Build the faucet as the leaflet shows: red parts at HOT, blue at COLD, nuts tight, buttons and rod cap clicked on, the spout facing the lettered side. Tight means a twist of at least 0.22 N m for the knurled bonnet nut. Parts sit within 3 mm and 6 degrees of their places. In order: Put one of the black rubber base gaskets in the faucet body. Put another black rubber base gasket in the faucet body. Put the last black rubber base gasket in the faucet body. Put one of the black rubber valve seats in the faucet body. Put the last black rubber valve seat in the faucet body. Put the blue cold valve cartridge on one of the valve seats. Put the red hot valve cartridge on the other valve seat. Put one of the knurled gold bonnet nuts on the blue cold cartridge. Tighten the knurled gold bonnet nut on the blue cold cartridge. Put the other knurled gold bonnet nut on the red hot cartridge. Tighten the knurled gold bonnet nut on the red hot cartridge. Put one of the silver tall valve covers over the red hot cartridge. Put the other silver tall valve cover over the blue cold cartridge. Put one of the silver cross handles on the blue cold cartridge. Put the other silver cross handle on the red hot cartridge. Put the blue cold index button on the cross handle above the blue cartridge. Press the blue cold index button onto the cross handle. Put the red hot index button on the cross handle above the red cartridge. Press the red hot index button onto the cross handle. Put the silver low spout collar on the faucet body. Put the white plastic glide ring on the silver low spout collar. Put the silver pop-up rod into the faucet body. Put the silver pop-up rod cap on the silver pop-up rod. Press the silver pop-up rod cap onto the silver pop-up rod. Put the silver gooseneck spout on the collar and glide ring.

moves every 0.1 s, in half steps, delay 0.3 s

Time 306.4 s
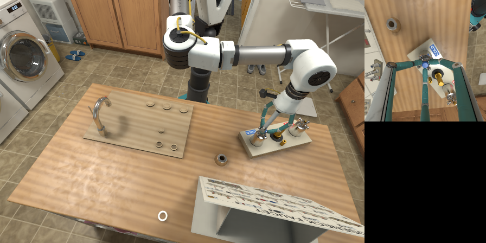C555 R589646347498600501576501565022t500483700i516509700m485508699e504580377

R501490503m499500500
R501482503
R500476504499500497500
R498474506
R498482506499500497500
hold
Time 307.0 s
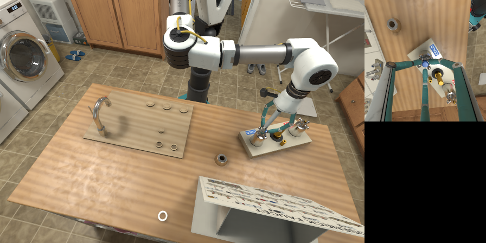C555 R590645347498600501576501565024t500482700i516509700m484509699e504580377

hold
hold
hold
Rt500504500i497499500m502499500
Rt500506500i495498500m504498500
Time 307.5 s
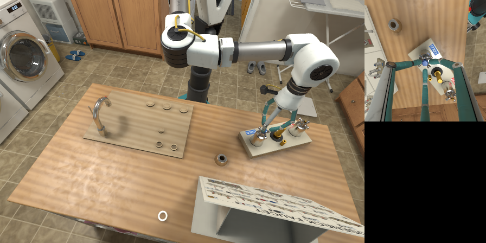C555 R589643347500600500576500565024t500482700i516509700m484509699e503579376

Rt500506500
Rt500506500i496497500m504498500
Rt500506500i496497500m504498500
Rt500506500i496497500m504498500
Rt500506500i495498500m504498500
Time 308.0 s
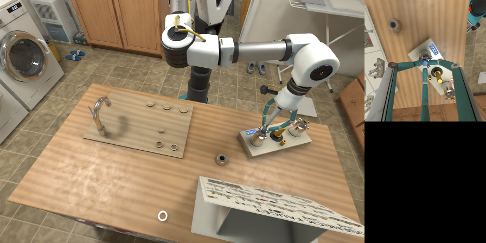C555 R589643347500600500576500565015t500487700i512507700m487507699e503579376

Ri495498500m504498500
Ri495497500m504498500
R501500503m504497500
R501504503t500502499m505497500
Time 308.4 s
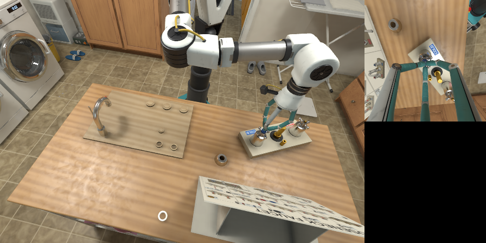C555 R589643347500600500576500565003t500495700i507504700m492505699e503579376

R501510503t500506498i493496497m505497498
R500512504t500510496i488493494m510494495
R500512504t500513495i484491493m514492493
R501516503t500513495i484490493
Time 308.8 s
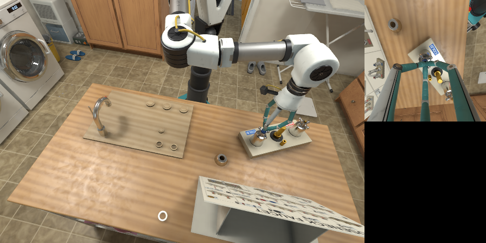C555 R589643347500600500576500565000t500495700i506503701m494503701e503579376

R501518503t500513495
R501518503
R501518503
hold
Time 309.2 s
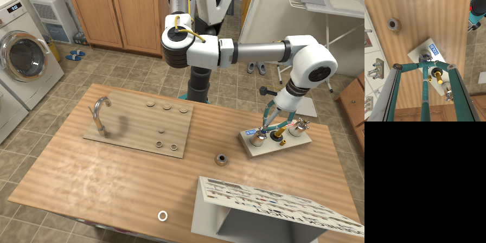C555 R589644347500600500576500565000t500496700i504503700m495503699e503579377

R501510503
R501502503e494494500
R501492503
R501484503
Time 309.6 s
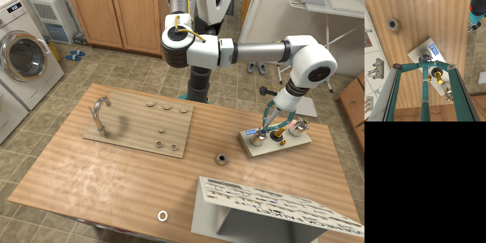C555 R589644347500600500576500565000t500496700i504503699m495503699e503579377

R500484504
hold
hold
R499494502
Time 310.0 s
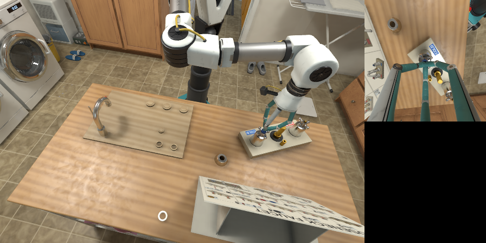C555 R590643347500600500576500565000t500497700i504503700m495503699e503578376

hold
hold
hold
R489478506499500497500t500512495i485490493
R470460510500500496500t500505497i492494495m507495496
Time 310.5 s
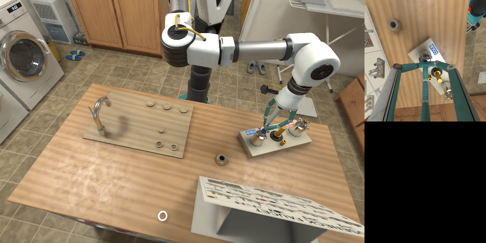C555 R589642347500600500576500565000t500497700i504503700m495503699e503578376

R432454517497500492500t500492499i504502498m495502499
R394462524495500490500t500483500i513507500m487507500
R368474531496500488500t500484501i514508501m487508501
R357480533497500486500
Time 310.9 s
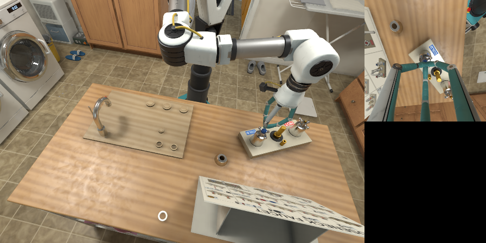C555 R587639347501600500576499565000t500496699i505503699m495503699e501577376

R354482534498500484500i504502500
R354484534498500484500
R354482534497500486500
R354482534497500486500
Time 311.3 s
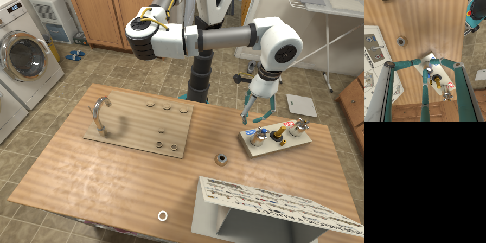C555 R567635351508600497576496565029t500479700i518511700m482511700e478575380

R354482534497500486500
R354484534497500486500
R354484534495500485500
R354484534495500485500
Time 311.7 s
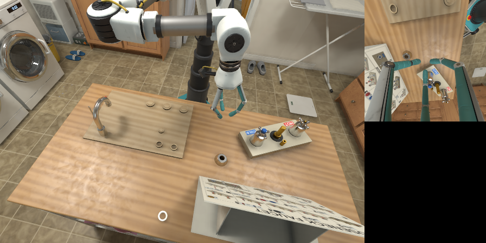C555 R544632356517598494576491565030t500479700i518511699m482511700e450570392

R355488537496500483500e394408659
R355490538498500484500e412414661
R355498543498500484500e429426663
R357502544495500485500e445434661
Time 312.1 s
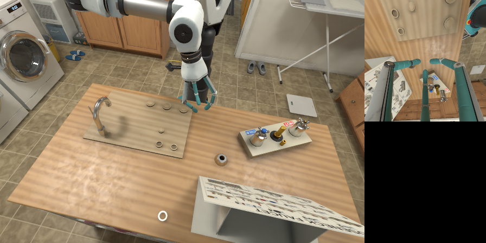C555 R521630361525596492575486565030t500479700i518511699m482511700e427557413

R357508548495500485500e460444654
R360514551495500485500e471456647
R361520554495500485500e479474640
R363526556495500485500
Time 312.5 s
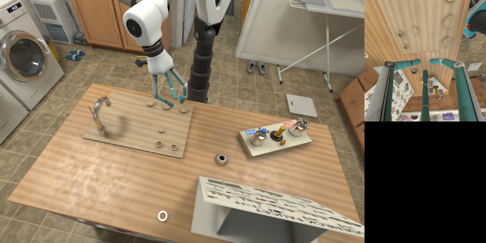C555 R498630367534594490573481566030t500479700i518511699m482511700e415544439

R366530560495500485500
R369536563497500486500
R371540564497500486500
R371542564497500486500
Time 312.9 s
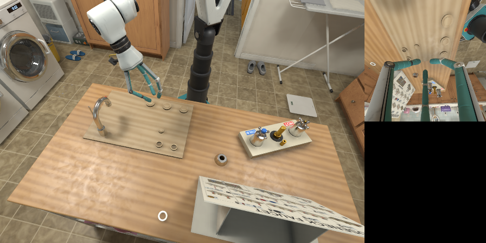C555 R476633376542590487571477566030t500479700i518511699m482511700e411538463

R372542565495500485500
R372542565495498485500
R374542565495498485500
R373544563497498486500
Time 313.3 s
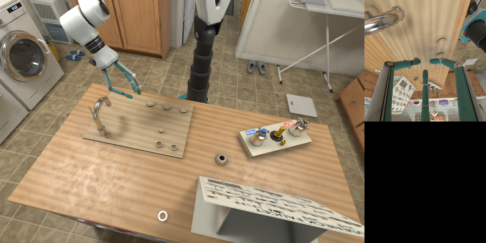C555 R455639385549586485569472567030t500479700i518511699m482511700e410540480

R373544563497500486500
R373544563497500486500
R375542563496500488500
R378544562496500488500
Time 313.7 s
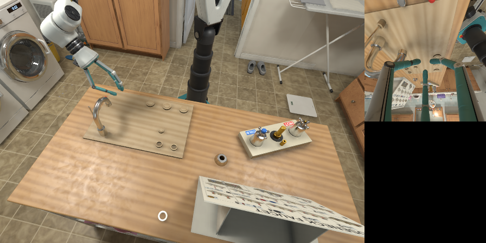C555 R435646396557580482566468568030t500479700i518511699m482511700e411548491

R391556555497500490500
R412568545499500491500
R442572529
R470566516499498497500
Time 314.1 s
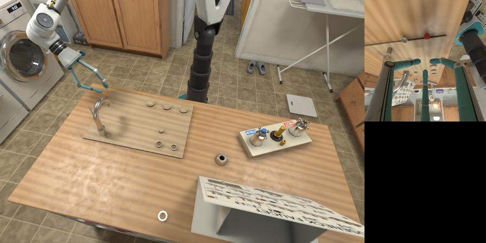C555 R415653406563575480564465568030t500479700i518511699m482511700e411558494

R491544507
hold
hold
hold
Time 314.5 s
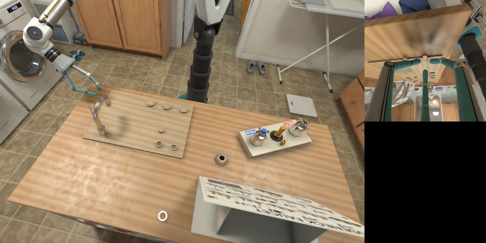C555 R405664411566572480562463569030t500479700i518511699m482511700e411569490

hold
hold
hold
R505496498
R506498496
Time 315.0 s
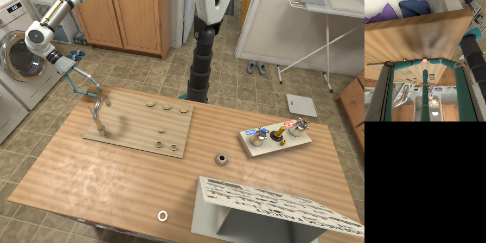C555 R405666411566572480562463569030t500479700i518511699m482511700e411571489

hold
hold
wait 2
R519512495
R534526490503500499500
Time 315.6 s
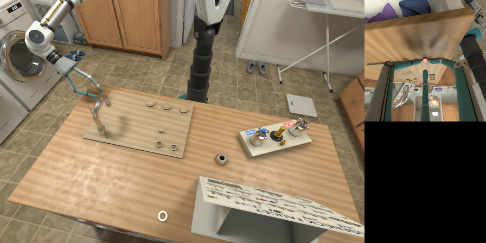C555 R405666410566572480562463569030t500479700i518511699m482511700e411571489

R541534488
R537530488
R524520492
hold
hold
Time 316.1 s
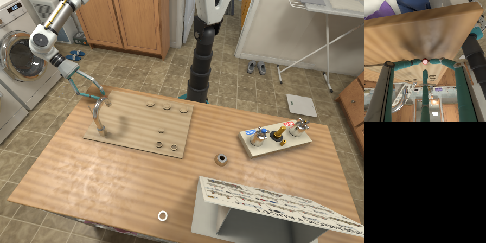C555 R409670409566572480562462569030t500479700i518511699m482511700e411572488

R506500500
hold
Rt500497501
Rt500504500i496498500m505497500
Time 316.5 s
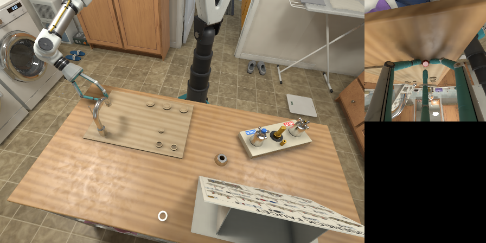C555 R411672408566572480562462569029t500480699i518511699m482511700e411574488

hold
Rt500504500i496498500
Rt500504500i496497500m505497500
Rt500504500i496497500
Rt500499500i500499500m505497500
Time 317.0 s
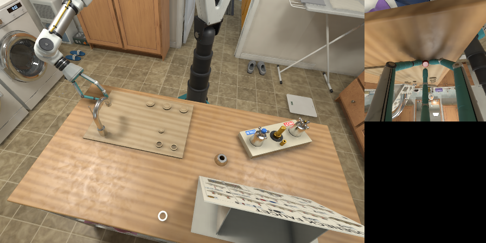C555 R411673408566572481562462569021t500484699i515509699m486508700e411574488

Rm505497500
Ri500500499m505497500
R502496501t500502500i496498499m502499499
R502494501t500507498i491495497m507496496
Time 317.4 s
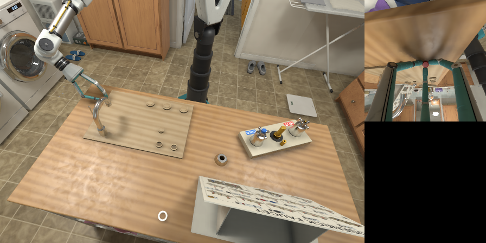C555 R411673408566572481562462569017t500484699i515509700m490506700e411574488

R502488501i490494497m508496496
R504480500t500507497i490494496m509495496e497490490
R504468500t500507498i489493496
R504456500m509495497
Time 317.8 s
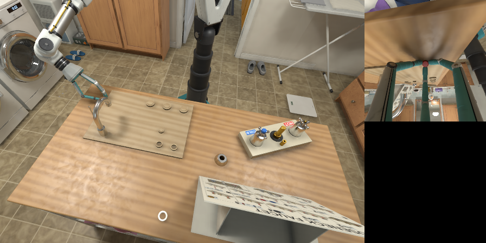C555 R411672408566572481562462569014t500485699i514508700m492504699e411574488

R503458499t500507498
Rt500508498i489493496
R503484499m509495496
Ri488492496m510495496
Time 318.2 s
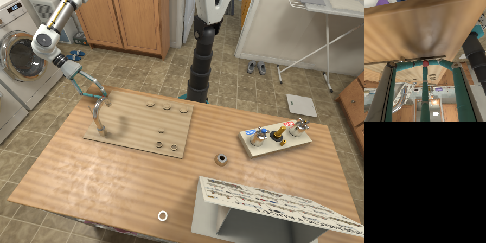C555 R411668408566572481562462569013t500485699i513508699m493504699e411570489

hold
R504498501t500509497i488491495
hold
hold
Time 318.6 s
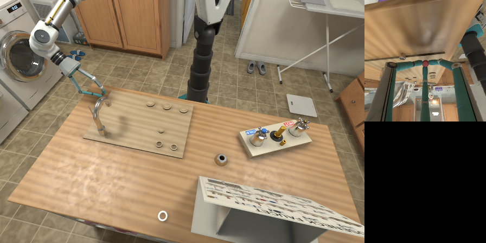C555 R411665408566572481562462569013t500485699i513508699m493504699e411569490

Ri487491495m511495496
hold
Rt500510497
Ri486490494
Rm511494495
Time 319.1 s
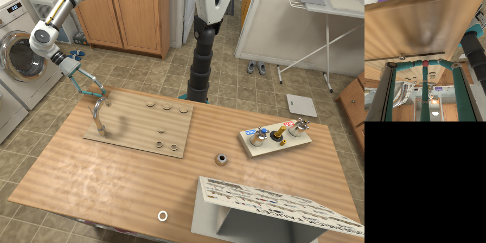C555 R411665408566572481562462569013t500486699i513508699m493504699e411569490

hold
hold
R510472497499500502500
R520448493500500504500
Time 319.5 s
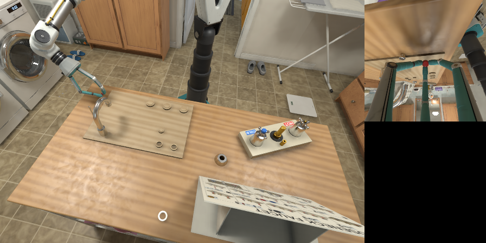C555 R411665408566572481562462569012t500486699i513508699m493504699e411569490

R551430479502500507500
R585430464503500510500
R614438449503500510500e497442497
R629448443502500511500i486489494m511496496
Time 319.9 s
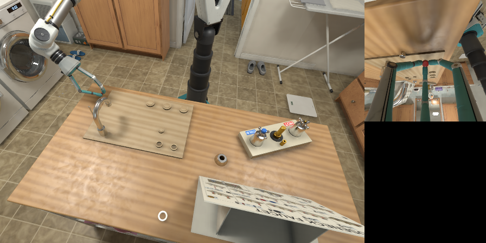C555 R412662408566573480562462569012t500486699i513508699m493503699e411567491

R634454440504500512500
R637456439504500512500
R637456439503500514500
R638456437503500514500
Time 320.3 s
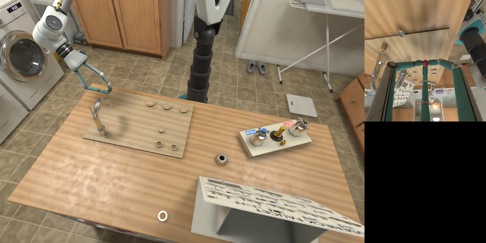C555 R426653401561577482564465568012t500486699i513508699m493504699e411557494

R637456439503502514500
R639456440502502511500
R639458440502500511500m510495497
R637458439502500511500
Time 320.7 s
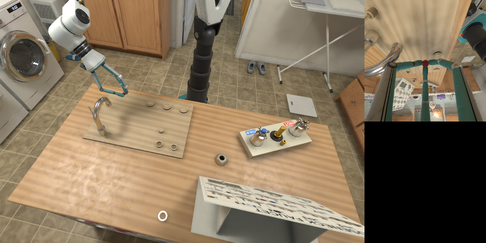C555 R447646391555582484567469568012t500486699i513508699m494504699e410547487

R637458439503500514500
R637458439503502514500
R639458440503502514500
R639458440503500514500e516524369
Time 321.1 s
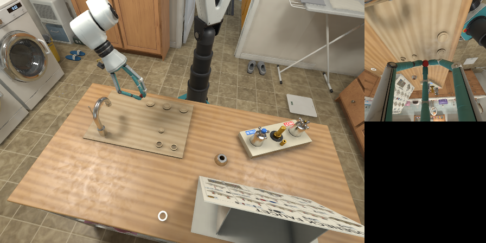C555 R468640381549586485569473567012t500486699i513508699m493504699e410540474

R640460442504500512500e523540363
R641462445503500514500e531554358
R643466452503502514500
R645472457501502513500
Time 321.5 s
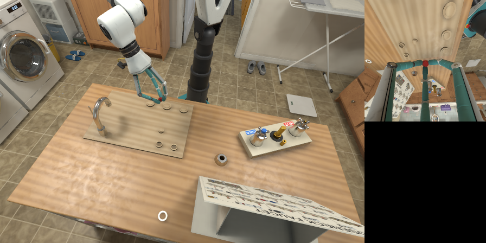C555 R489634372541590487571477566012t500486699i513508699m493504699e412539454

R648476465501502513500
R650480472503500514500
R652484479503500514500
R654488484503500514500
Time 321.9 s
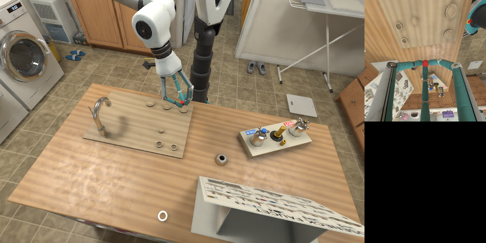C555 R511629363534594490573481566012t500486699i513508699m493504699e418548430

R654494490502500516500e635570372
R655498497502500516500e646556382
R653502503502500516500e655548397
R654504508503500514500e660542412
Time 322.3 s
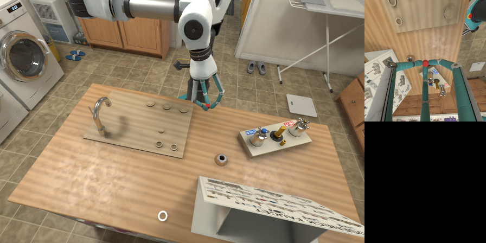C555 R535627358526596492574485565012t500486699i513508699m493504699e434562405

R654504508503500514500e664534426
R654506508503500514500e667524438
R652506507502500516500
R652506507502500516500
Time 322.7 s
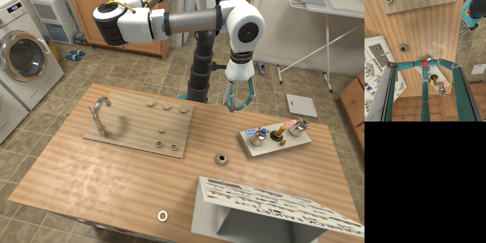C555 R559627357518598494575490565012t500486699i513508699m493504699e459571387

R652506507501500513500
R654504508501500513500
R653506509501500513500
R654504508501500513500
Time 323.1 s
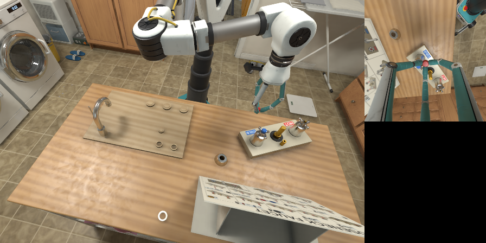C555 R583629358509600497576495565012t500486699i513508699m494504699e488574377

R652508507501500513500
R652506507501502513500
R647506507501500513500
R639506506501500513500
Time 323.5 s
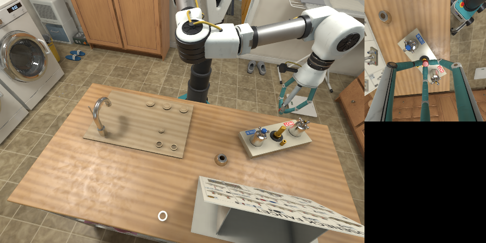C555 R607630359501600499576500565012t500486699i513508699m494504699e517574376

R609514507501500509500
R573522506500500506500
R535522503
R513516501
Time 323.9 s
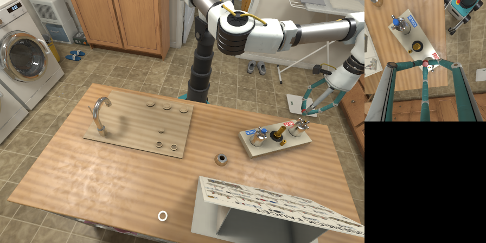C555 R630632359493600501576505565012t500486699i513508699m494504699e548570385

hold
hold
R500500504
R500500504498500499500
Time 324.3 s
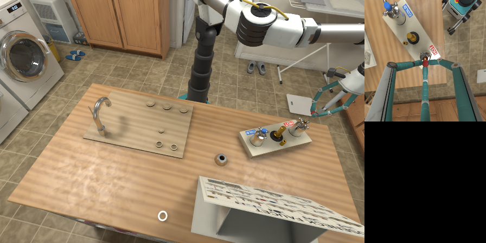C555 R639635359489599502576507565012t500486699i513508699m494504699e561568393

Rt500511496i485489493m509495496
hold
hold
hold
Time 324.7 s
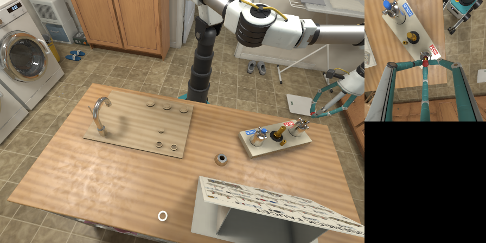C555 R639636359490599501576507565012t500486699i513508699m494504699e560569393

hold
R499498504
R496496505
R495496507
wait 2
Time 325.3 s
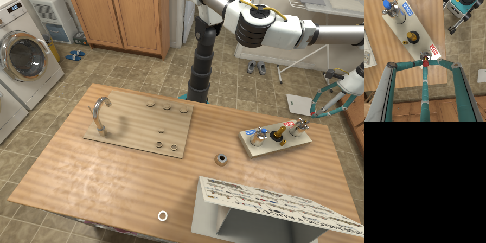C555 R639636359490600501576507565012t500486699i513508699m493504699e560569392

hold
R499504504500500494500e483500489
R494510504500500489500
R492524505499500485500
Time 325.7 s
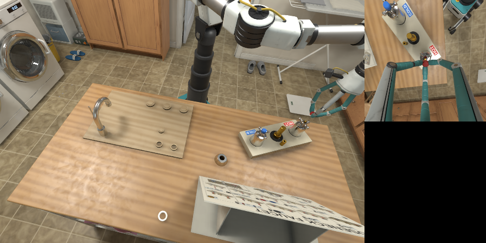C555 R639636360490600501576507565012t500486699i513508699m493504699e559569392

R493536506501500487500i486487493m510496496
R496542505
R500540504
R500526504501500498500
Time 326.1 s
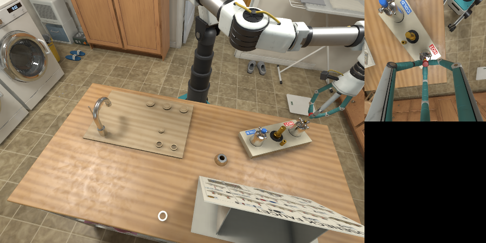C555 R638638360496600500576503565012t500486699i513508699m493504699e555570389

R500514504
hold
hold
hold
